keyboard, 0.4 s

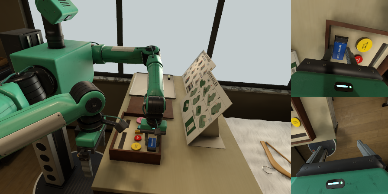R -134 436 386, 0 100 0, -10 0 -100, 110. L 57 592 613, 0 100 -1, -100 0 10, 41. Base. Camera 1469, 2 49 87, 100 -4 0

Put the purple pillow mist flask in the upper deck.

L> d2 r41 w42
